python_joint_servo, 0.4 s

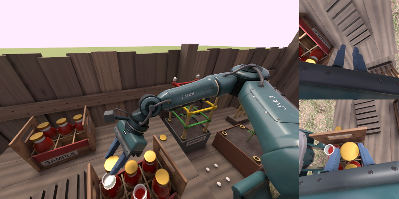R joints 107 38 -105 124 -59 41 -33, 310 22 246, -18 64 -75, 96 26 0, 45. L joints 114 73 -97 116 -77 101 -86, 378 333 280, 0 0 -100, -78 63 0, 20. Torso joints 411. Base. Camera 115 -30 563, 82 -29 -50, -33 -94 0
right.servo_j([1.875, 0.656, -1.838, 2.171, -1.033, 0.716, -0.573])
right.gripper.move(0.045)
left.servo_j([1.987, 1.276, -1.700, 2.017, -1.344, 1.763, -1.494])
left.gripper.move(0.020)
torso.move(0.411)
base.move(0.000, 0.000, 0.000)

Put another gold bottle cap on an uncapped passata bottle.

right.servo_j([1.823, 0.553, -1.925, 2.163, -1.185, 0.581, -0.488])
right.gripper.move(0.035)
